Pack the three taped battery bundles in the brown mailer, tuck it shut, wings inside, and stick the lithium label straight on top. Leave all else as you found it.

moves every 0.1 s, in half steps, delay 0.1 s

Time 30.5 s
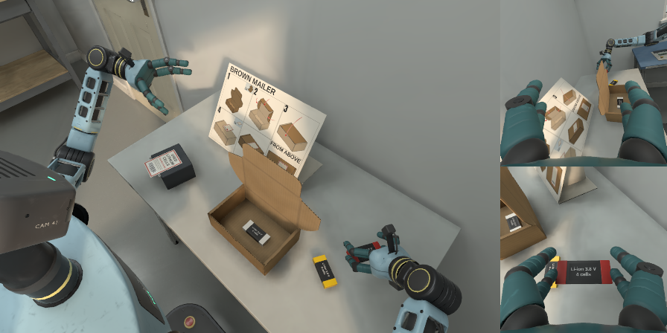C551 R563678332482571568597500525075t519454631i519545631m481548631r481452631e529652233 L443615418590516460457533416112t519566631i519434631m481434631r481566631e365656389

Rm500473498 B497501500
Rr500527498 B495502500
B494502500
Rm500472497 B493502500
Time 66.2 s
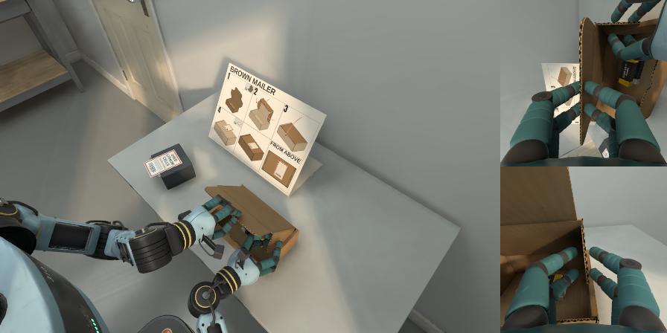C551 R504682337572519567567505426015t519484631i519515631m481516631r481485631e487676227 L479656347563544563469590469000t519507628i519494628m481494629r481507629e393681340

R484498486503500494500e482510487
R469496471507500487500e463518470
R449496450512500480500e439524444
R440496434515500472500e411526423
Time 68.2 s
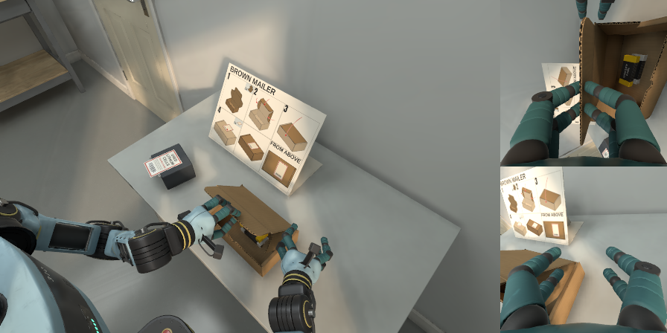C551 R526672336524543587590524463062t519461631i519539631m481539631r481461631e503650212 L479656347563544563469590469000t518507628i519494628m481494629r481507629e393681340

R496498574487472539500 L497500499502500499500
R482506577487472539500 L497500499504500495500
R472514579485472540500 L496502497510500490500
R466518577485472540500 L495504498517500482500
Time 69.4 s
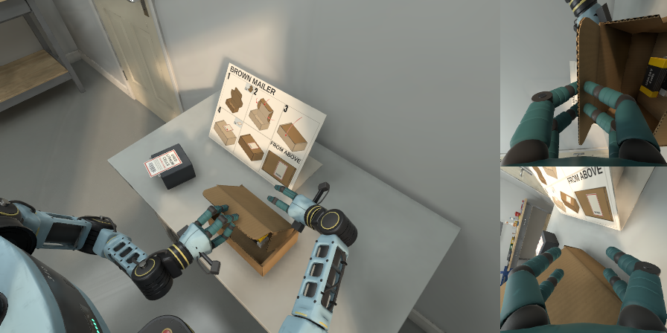C551 R513681370452553569567574490062t519461631i519539631m481539631r481461631e502652265 L478659346570503571498600498000t519507628i519494629m481494629r481507628e380684347

R480516488 L496524497532500467500t500477486i500538466m500539465r500464470
R490508490 L499526498530500471500
L500530500525502478500
L502534504517502484500
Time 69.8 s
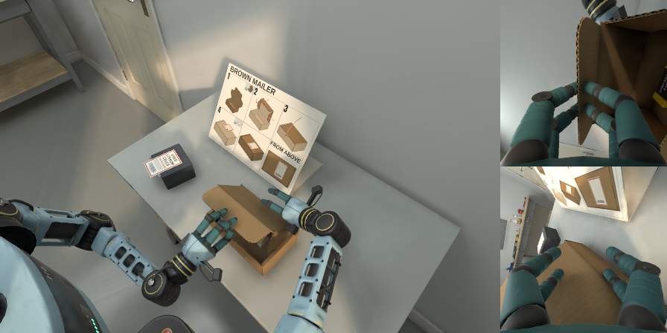C551 R509684369449553568565575490062t519461631i519539631m481539631r481461631e502653264 L477662345568478569516598515000t518507628i519494629m481494629r481506628e377683350

L506540508
L511542512
L516540517
L519536519499498503500t500482490i500530478m500531477r500471479
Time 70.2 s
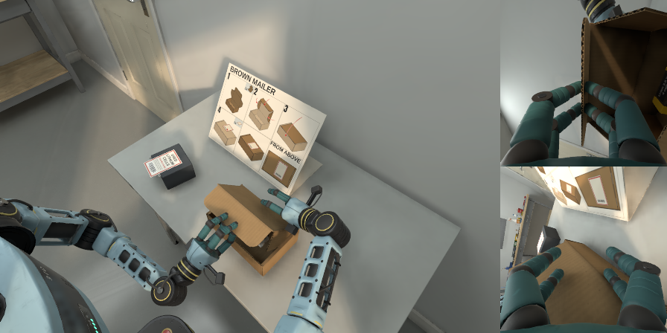C551 R509684369449553567565575491062t519461631i519539631m481539631r481461631e502653264 L478668346567468567523595522000t518507628i519495628m481495629r481507628e377683351

L517528518496498505500t500493497i500510495m500511495r500488494
Rm500500499 L515520515491500509500t500500499i500497501m500498501r500500499
L509516509488500511500t500502499i500495501m500495501r500501499
L506512506487500514500t500503499i500493502m500493502r500503499
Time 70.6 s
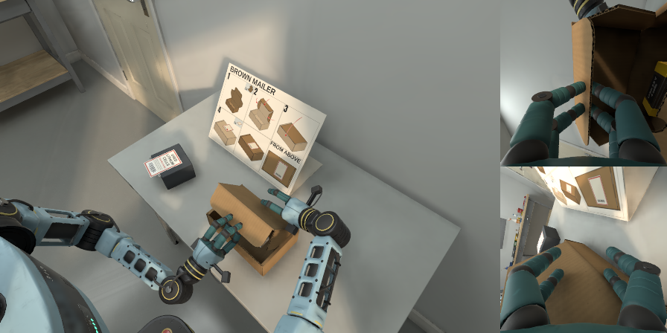C551 R509684369449553567565575491062t519461631i519539631m481539631r481461631e502653264 L480673348567470567522595521000t518510630i519495627m481495628r481510630e378683350

L502510504487500514500t500508500i500489502m500488502r500508500
L501506502487500514500t500509501i500488502m500487501r500510501
L501506502489500513500t500506501i500488502m500488501r500507501
Rm500500501 L500506500488500511500t500503502i500491502m500492501
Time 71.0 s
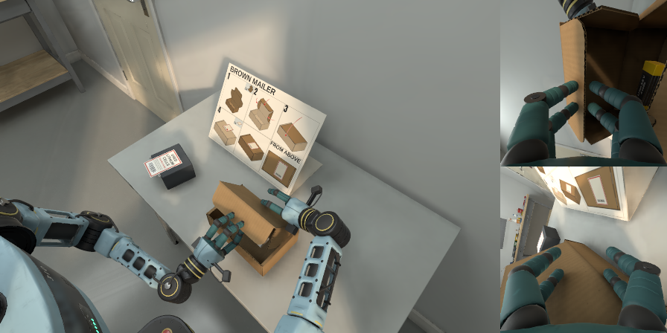C551 R509684369449553567565575490062t519461631i519539631m481539630r481461631e502653264 L481675349569479569515598515018t518517629i519483630m481482630r481516630e377683350

Lr500501501e502498504
L500502500496500505500i500499501r500501501
Li500501500m500502500
Li500503500m500504500
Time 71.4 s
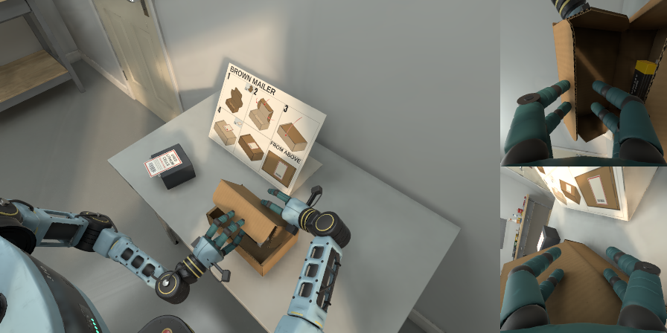C551 R509684369449553567565575490062t519461631i519539631m481539631r481461631e502653264 L481676349570486570510599510030t518520631i519473632m481473632r481520631e377683350

Li500505500m500505500
Li500506499m500506499
Li500507499m500507499
Li500507499m500507499
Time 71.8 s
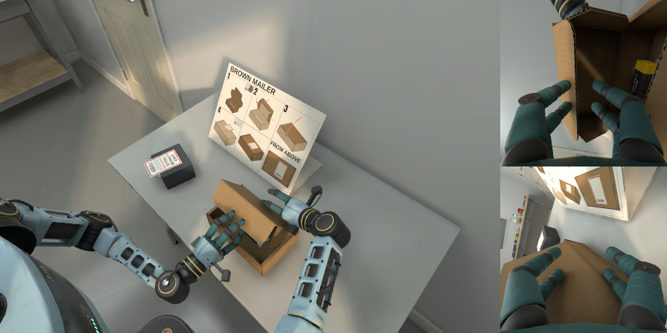C551 R509684369449553567565575490062t519461631i519539631m481539631r481461631e502653264 L481676349570487570509599510029t518520631i519475632m481475632r481520631e377683350

L498500501498498501500i500507499m500507499
Li500507499m500507499
hold
L498500501498500501500m500506499
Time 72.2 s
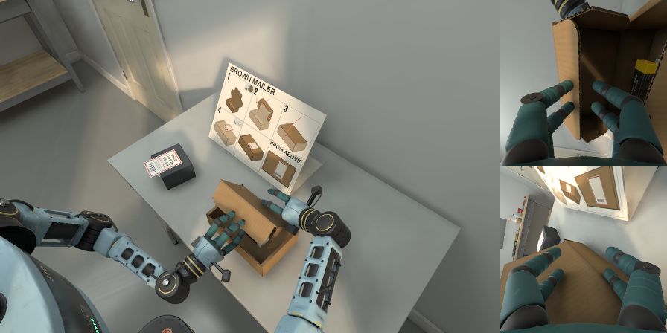C551 R509684369449553567565575490062t519461631i519539631m481539631r481461631e502653264 L481676349570487570509599509025t518520631i519479632m481479631r481520631e377683350

Li500505499
hold
Li500504498
R496502497502500499500 L498502501499500503500t500503500i500500499m500500499r500503500
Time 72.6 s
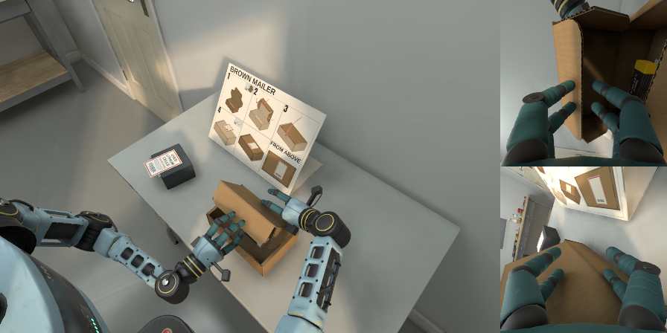C551 R509684369449553567565575490062t519461631i519539631m481539631r481461631e502653264 L481676349570488570509599508023t518520631i519481631m481481631r481520631e377683350

R495502498504498495500 L498502501496500505500i500499499m500499499
R492500498505496493500m500501500 L496504500490502510500i500498499m500498499
R489500497504496491500 L490504498483502518500i500499499
R486500496504496491500 L485506497475500525500m500500499
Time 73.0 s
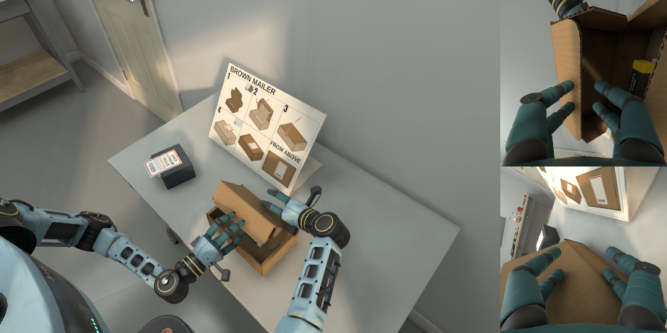C551 R509684369449553568567574493062t519461631i519539631m481539631r481461631e502654264 L481676349571491570506600506028t518523631i519478631m481478631r481523631e377683350

R486502496503496489500 L484506495470500529500
R486502496503494489500m500499499 L486506496469500532500i500501500m500501500
R489502497503492489500m500499500 L488508495468500533500
R489504497502492487500 L487510493466500534500i500500501m500500501e518502486
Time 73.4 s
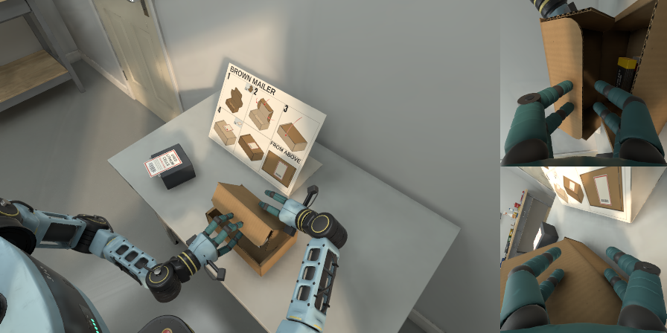C551 R508684368450554568571570496062t519461631i519539631m481540631r481461631e502655262 L479678348571513569491599491029t518523631i519478630m481478630r481523631e375684348

R489504497501492486500 L489510492466500534500
R488504495502490483500 L488512490466500534500m500499501
R486504496503488480500 L488516490466500534500i500499501
R486506496502486478500 L488524490469500532500i500498501m500498501
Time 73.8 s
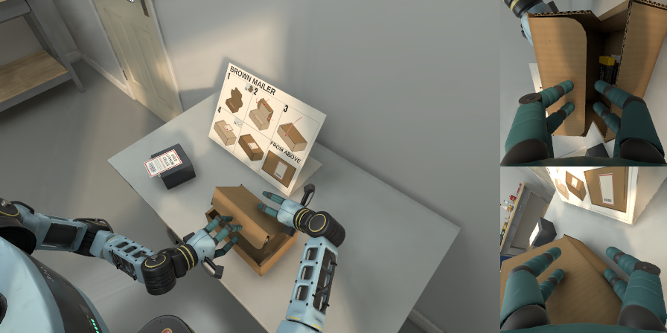C551 R507684368451557567576565500062t519461631i519539631m481539631r481462631e502654262 L477680347566539564472592473028t518523631i519479630m481479631r481523631e378685345

R486506494503484476500r500498501 L488530490474500527500
R484508495505482475500 L488536490481500519500i500497501m500497501
R484508495504480473500 L489540492489500513500i500496501m500496501
R486508494503482476500r500497500 L492536493
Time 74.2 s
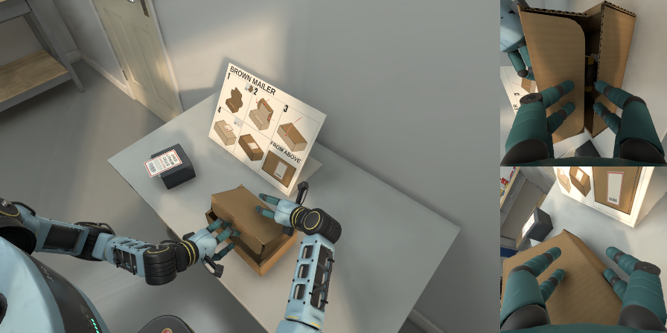C551 R505685368453561564583556507062t519461631i519539631m481539631r481462631e503654261 L475685345558558557458581459027t518523631i519479630m481479631r481523631e380686342

R488506495501486481500r500497500 L494524497497498504500m500495501
R491506496r500497500 L496514497i500495502
Lm500494501
Rr500497500 Li500494502
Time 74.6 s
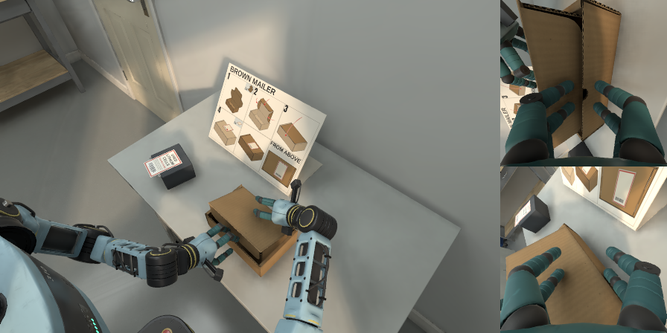C551 R504685367455565561587547515062t519461631i519539631m481539631r481462631e503653262 L474690343556561555456579457028t518523631i519479631m481479631r481523631e378686341

R496504497501498497500 Lm500494501
Li500494501
R496504497501498497500r500496500 Li500494501
Li500494501
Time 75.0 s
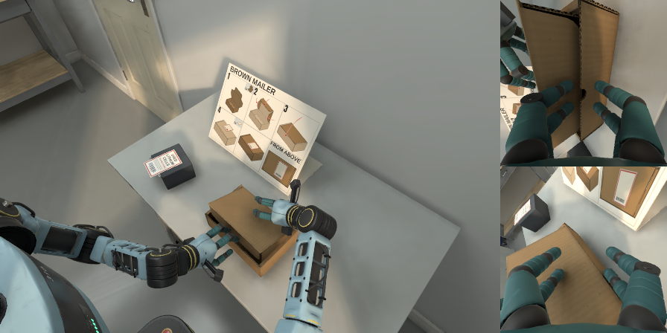C551 R504686367455565561587547515062t519461631i519539631m481539631r481461631e503653262 L474691343556562555456579457028t518523631i519478631m481477631r481523631e378686341

L498498501i500494501
R494504497500498496500 L488494495
R491506496502496495500 L476490488t500497500i500499500m500500501r500497500
R486506496502492487500 L457488496t500494498i500508498m500507499r500493498
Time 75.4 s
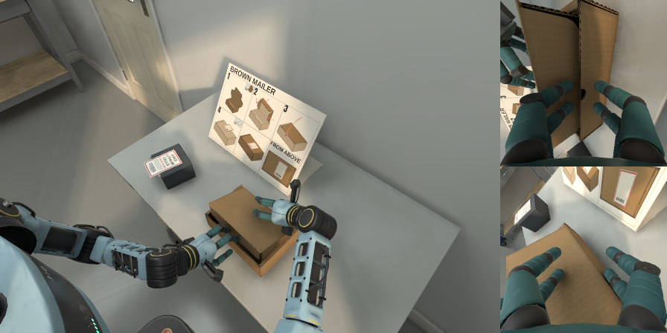C551 R504686367455565561587546516062t519461631i519539631m481539631r481461631e503653261 L473691343556562555456579457029t518523631i519477631m481476631r481523631e378686341

R482508496504486482500e504496498 L441486509t500488496i500519493m500518494r500482494e455502522
R483508498507480476500 L431490532501500497500t500483493i500529488m500527489r500474489
R482510500507476471500r500502501 L427494555504502495500t500503501i500496501m500498501r500504501
R482510500509472470500 L426500578507504492500
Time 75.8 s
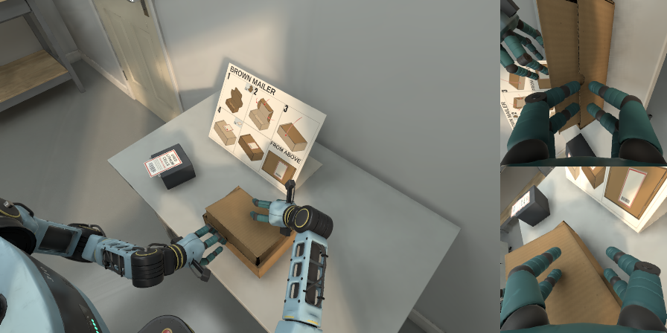C551 R502686367456567560589539522062t519461631i519539631m481539631r481457631e503653261 L465689344557561555456579457003t518511628i519492626m481491627r481508627e371687343

R482510500509472470500r500502501 L423504593511506487500t500510504i500484506r500514505
R484510499508474473500 L427510606514508484500e359440575
R487510500506478477500r500502500 L432514615514508484500e361418576
R491504500505486484500 L440516622514508484500e375406571
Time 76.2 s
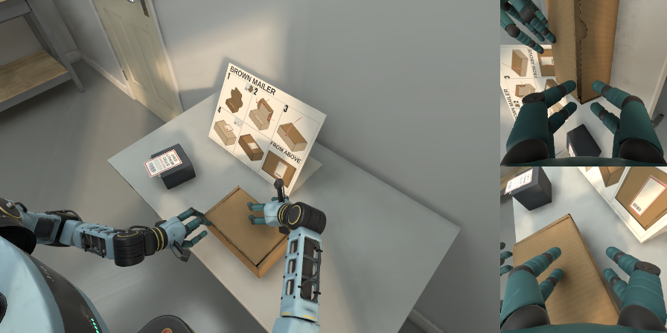C551 R499688367458571557590523537062t519461631i519539631m481539631r481460632e503652262 L453689359562555556460584463022t518519631i519481631m481481631r481519630e350682353

R497496499503492489500 L448514625513508482500e390400558
R501478493503494494500 L449500618515508481500e405396548
R509456486504494495500t500505500i500495500m500495500r500505500 L448482607517510480500
R523442463511486494500t500512500i500488500m500488500r500512500 L441464593517510480500
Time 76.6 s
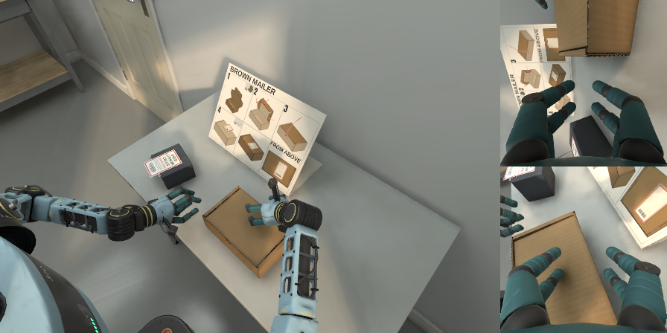C551 R499687367459573555588516544062t519461631i519539631m481539631r481461631e503652262 L444691379570544557468590471024t518520631i519480631m481481631r481520631e331665364

R541444437516478492500t500512500i500488500m500488500r500512500 L434452580518510479500
R555456416519472490500t500512500i500488500m500488500r500512500 L420446567518510479500
R560464409522468491500t500512500i500488500m500488500r500512500 L410446557519510481500
R551474425519472492500t500512500i500488500m500487500r500513500 L396458544517512482500e526276549
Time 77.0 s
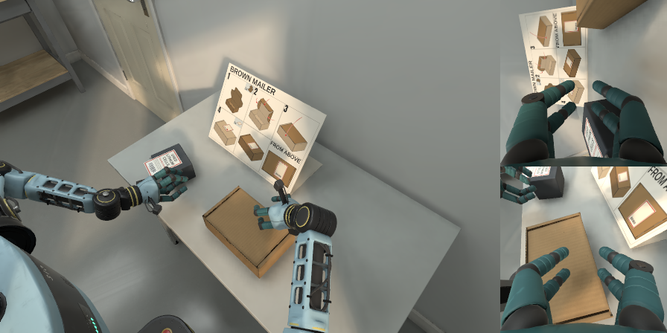C551 R504678359457570556584509553039t519473631i519528631m481528631r481472631e507650255 L433684395577529556478596481024t518520631i519480631m481481631r481520631e318642370

R535482447513480495500t500503500i500495499m500495499r500506499 L386472533517514480500e547310534
R519492472507490496500t500513495i500479492m500479492r500521492 L371490530513510482500e542372512
Rt500502500i500496499m500495499r500505499 L362508526509508484500e526426502
Rt500513495i500480492m500480492r500520492 L365518519e515466499
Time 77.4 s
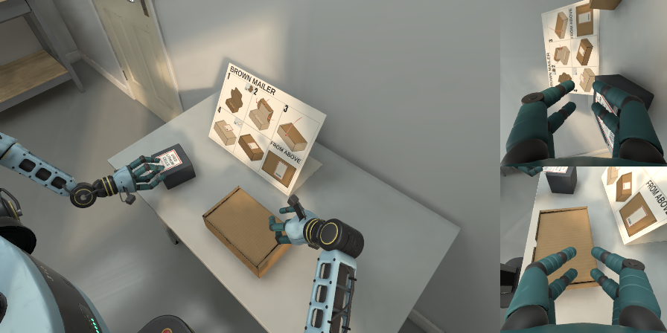C551 R511675349452567557577501564016t519484630i519516630m481516630r481485630e509650248 L414679402584516553486599491024t518520631i519480631m481480631r481520631e324608377

Rt500497502i500505503m500505503r500494503 L379522515505502493500e507486501
Rt500505499i500493498m500493498r500507498 L416516508
Rt500494503i500509504m500508503r500492503 L454508504
Rt500496502
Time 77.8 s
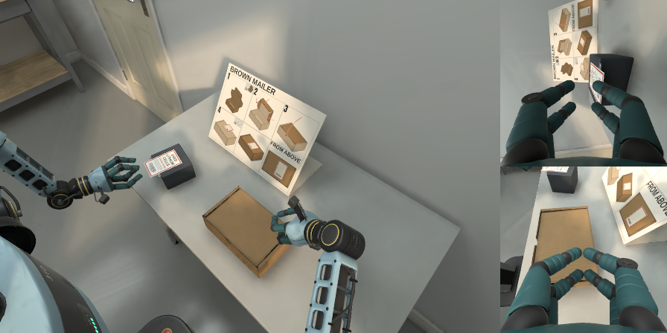C551 R511675349452567557577500564002t519490629i519508628m481508629r481492629e509650247 L395683405586511550490599494024t518520631i519480631m481480631r481520631e326603377

hold
hold
hold
hold
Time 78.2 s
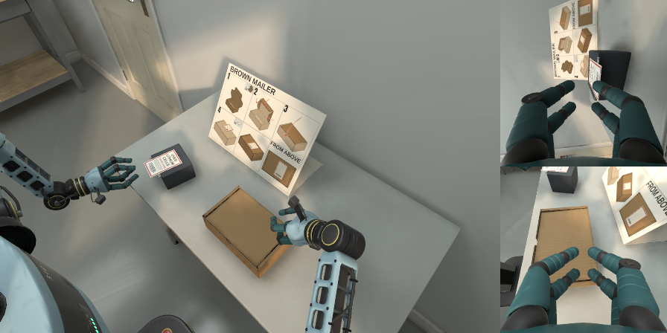C551 R511675349452567557577500564012t519486631i519514631m481514630r481486631e509649247 L393683405585510551491599495024t518520631i519480631m481480631r481520631e326603377

hold
R501498497 L501500497
R503498496
hold
R501500497
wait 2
